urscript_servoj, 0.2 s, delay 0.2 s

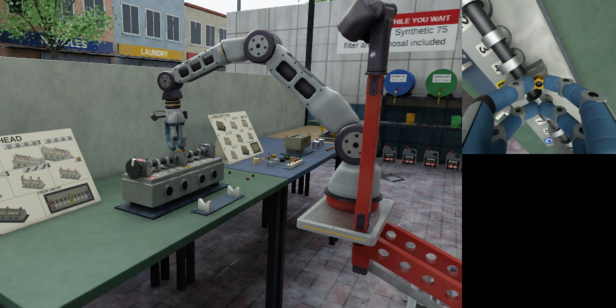R joints -9 42 71 -4 70 38, 948 85 197, -4 -6 -100, 88 -47 0, 9, tips 18 -12 147, 18 13 146, -18 6 144, -18 -7 145. Torso joints 391. Base. Camera 56 1088 441, 53 -83 -20, -84 -54 2
servoj([-0.1508, 0.7370, 1.2367, -0.0620, 1.2150, 0.6679])
rq_move(237)
set_thumb([0.018, -0.012, 0.147])
set_index([0.018, 0.013, 0.146])
set_middle([-0.018, 0.006, 0.144])
set_ring([-0.018, -0.007, 0.145])
set_torso([0.391])
set_base([0.000, 0.000, 0.0000])

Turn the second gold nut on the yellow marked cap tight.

servoj([-0.1494, 0.7379, 1.2355, -0.0280, 1.2371, 1.1902])
rq_move(255)
set_thumb([0.018, -0.006, 0.144])
set_index([0.018, 0.002, 0.142])
set_middle([-0.018, 0.002, 0.142])
set_ring([-0.018, -0.004, 0.143])
set_base([0.000, 0.000, 0.0002])
